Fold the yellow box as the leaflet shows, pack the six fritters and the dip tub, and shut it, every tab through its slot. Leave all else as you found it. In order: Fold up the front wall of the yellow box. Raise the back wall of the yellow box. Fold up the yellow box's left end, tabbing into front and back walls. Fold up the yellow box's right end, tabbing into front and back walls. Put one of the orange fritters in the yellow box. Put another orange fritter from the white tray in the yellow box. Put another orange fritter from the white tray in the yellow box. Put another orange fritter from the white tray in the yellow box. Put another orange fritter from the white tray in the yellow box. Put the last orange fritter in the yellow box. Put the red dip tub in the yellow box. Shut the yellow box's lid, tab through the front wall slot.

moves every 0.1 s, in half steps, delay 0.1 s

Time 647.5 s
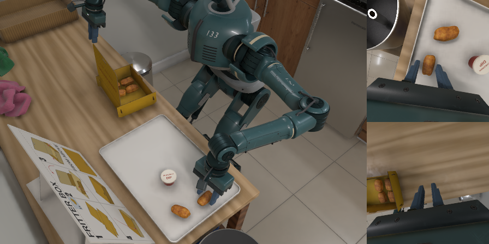C548 R411702542481598491440496580018e433672618 L519731377485598485431500572041e595676417

hold
hold
L500498500500500500497
L500474500
L495448506
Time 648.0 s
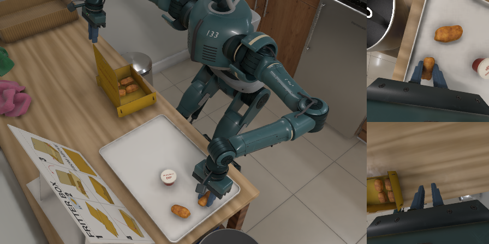C548 R411702542481598491440496580018e433672618 L519729377485598485430500572024e596676417

L475442536500502500500
L452454570501504499500
L438470590501506499500e470474494
L434484597500506500500e464470494
L432490600500506500500
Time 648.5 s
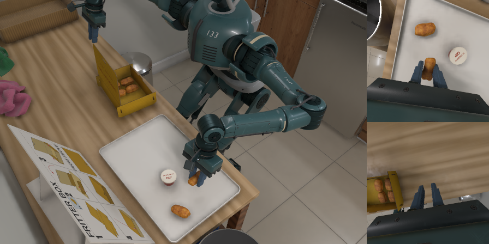C548 R410702542481598491440496580018e433672618 L506719396485598486433501574024e589670416

L430492602501506501500
L430492602501506501500
L430490602500506500500e426464500
L430490602500506500500
L430490602500506500500
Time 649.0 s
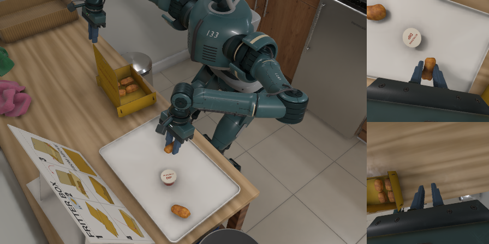C548 R411702542481598491440496580018e433672618 L487716424484598486438501578024e569661415

L432492600501506501500
L430490602501508501500e407470523
L432490603e405470532
L432490603500506500500e404476539
L430494602500508500500e404480548
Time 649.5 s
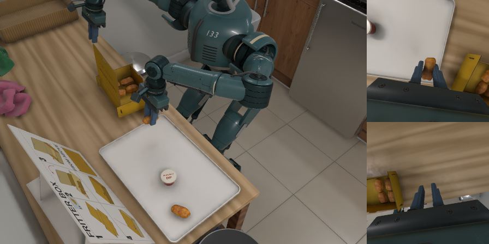C548 R411702542481598491440496580018e433672618 L471714450483598488441500581024e543653423

L430496602501506501500e406484555
L432498603501506501500e409490560
L433502602501506501500e415496566
L438510590500506500500
L451516574500506500500
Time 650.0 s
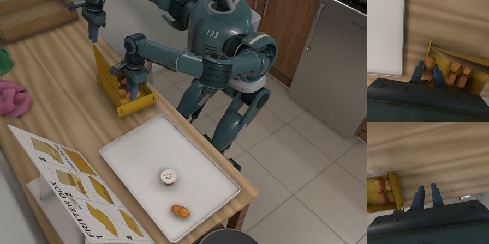C548 R411702542481598491440496580018e433672618 L452714478483598489446500584024e518651440

L472510542
L492502512
hold
hold
hold
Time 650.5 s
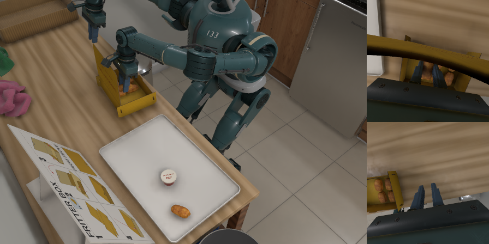C548 R411702542481598491440496580018e433672618 L447716486483598489448500586024e514653444

L494538495
L490574493
L491576495500500500500
L493554496
L497532497
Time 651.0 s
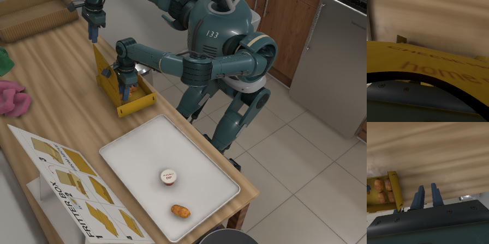C548 R410702542481598491440496580018e433672618 L445729485483598489448500586024e511660444

L497516497500500500511
L499506499
L500502500
L500500500
L501490501
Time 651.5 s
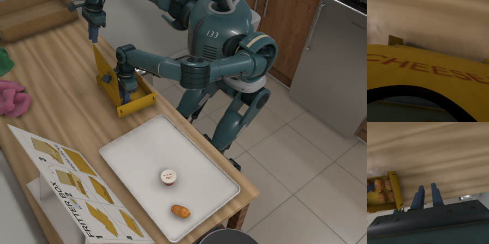C548 R411702542481598491440496580018e433672618 L445732484482598489448500586035e511661444

L507448504
L514410502500496500507
L532410478500482500500e539446487
L549434447500466500500
L560466414500450500500
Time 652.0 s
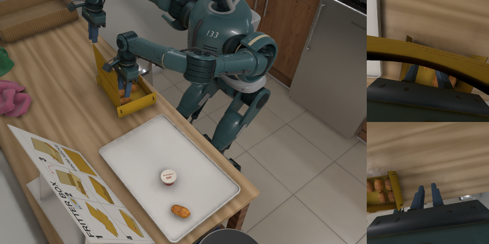C548 R410702542481598491440496580018e433672618 L451714479484598487437500578042e519651440

L565492394500440500500
L563502384499436499500e573492450
L559504383499436499500e569496458
L552504382500438500500e565504462
L548506378500438500500e560506468
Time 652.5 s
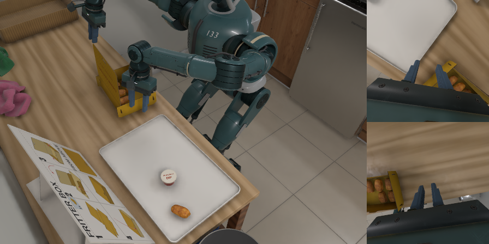C548 R410702542481598490440496580018e433672618 L466713451492598481406499535042e539649427

L548504378500438497500
L548504378500436497500
L546506382499438499500
L545506381499438499500
L545504381500438500500
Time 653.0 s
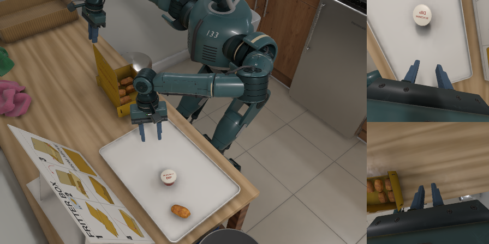C548 R411702542481598490440496580018e433672618 L479715418505598480403500475042e552654420

L546506382500440500500e521512489
L546506382499440499500
L545504381497438500500
L545506384499438499500
L544506388499442499500
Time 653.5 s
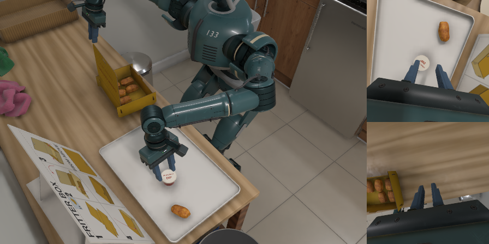C548 R411702542481598491440496580018e433672618 L493716381517598488439501421042e553659418

L531514420497458500500
L519522453497476500500
L508516477500490500500
L501504493500498500500
hold
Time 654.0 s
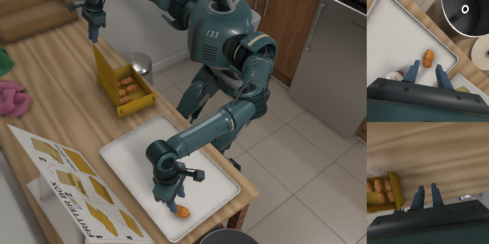C548 R410702542481598491440496580018e433672618 L498719368519598492459500409042e549664417

hold
L507528493
L512556487
L512560487500498500500
L510546493500498500484
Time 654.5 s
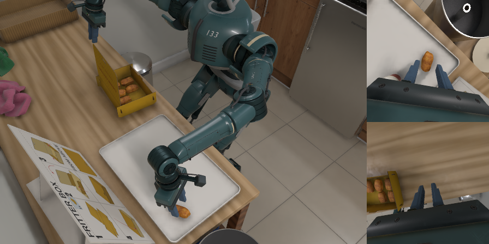C548 R411702542481598491440496580018e433672618 L500728366519598492459500409042e550668416

L506524497
hold
L500504500
L500498500
L500474500
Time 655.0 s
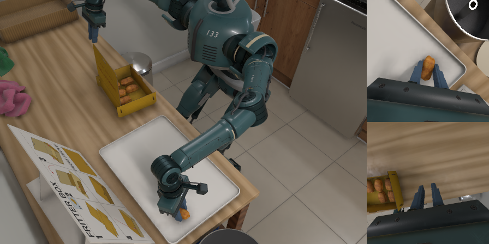C548 R411702542481598491440496580018e433672618 L501731366519598492459500409026e550669416

L496448507500504500500
L483442542500522500500
L472454580500542500500
L464472603500552500500
L459484612500556500500
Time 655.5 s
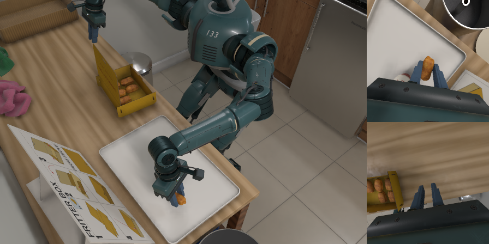C548 R411702542481598491440496580018e433672618 L496719381516598487436500423026e557661416

L459490615500558500500e510476507
L459490618500558500500e499474510
L458492616503558500500
L456492618503558500500
L455492619501558501500
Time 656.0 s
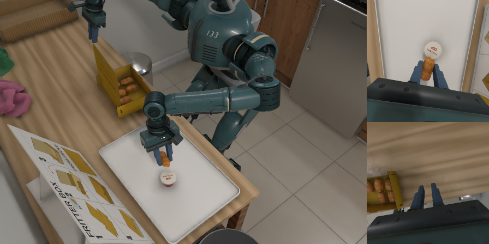C548 R411702542481598491440496580018e433672618 L484717413507598480405500469026e555655419

L456490618500558500500
L456492618501558499500e454480520
L456492618503558500500e450478525
L457490621501560501500e446482529
L458492619501558501500e440488532
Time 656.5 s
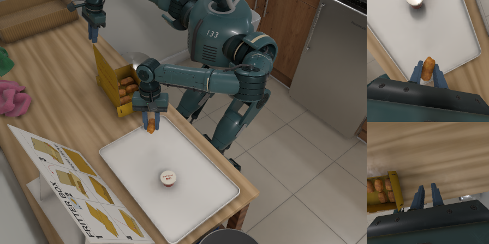C548 R410702542481598491440496580018e433672618 L474714443496598479402500519026e542650425

L458494619500558500500e436492536
L457496621500558500500e432494541
L458498619503558500500e434498545
L458502616503558500500e434502548
L462510603501552501500
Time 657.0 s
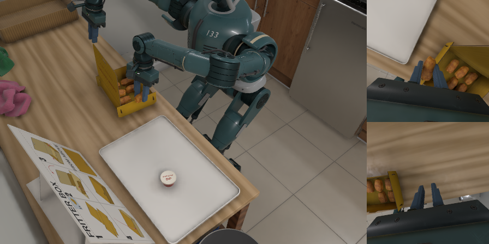C548 R411702542481598491440496580018e433672618 L461713480485598486431500573026e524649437

L468516588501544501500
L482512552500526500500
L495504517500508500500
hold
hold
